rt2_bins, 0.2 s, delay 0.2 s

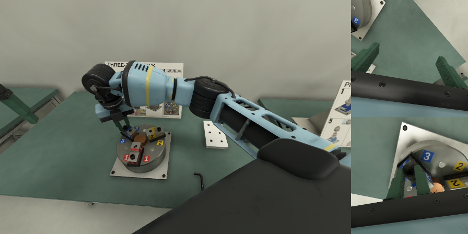R 558 20 133, 1 0 -100, 0 -100 0, 20. L 514 252 303, -1 0 -100, 0 100 0, 110. Base. Head -26 46. Camera 188 -35 507, 63 -30 -72, -44 -90 0

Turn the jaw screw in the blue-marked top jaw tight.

0 128 127 129 127 129 219 196 128 128 128 128 128 128 0 128 128 128 128 128
